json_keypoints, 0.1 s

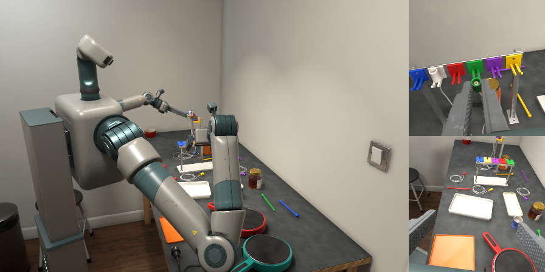R 368 -262 420, 34 77 -54, 91 -42 -2, 128. L 790 577 280, 84 -29 -46, -33 -94 0, 15. Base. Camera -265 -1128 836, 55 77 -33, 81 -58 0
{"right": {"points": [327.4, -353.8, 484.6, 301.0, -230.7, 421.2, 435.4, -292.4, 418.1]}, "left": {"points": [689.3, 611.8, 335.0, 784.3, 560.6, 279.9, 795.7, 593.3, 280.0]}, "base": [0.0, 0.0, 0.000]}

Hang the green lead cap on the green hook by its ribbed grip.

{"right": {"points": [327.3, -354.1, 484.5, 300.9, -231.0, 421.2, 435.4, -292.7, 418.1]}, "left": {"points": [707.7, 606.3, 356.0, 793.7, 560.7, 284.1, 803.4, 588.9, 284.2]}}
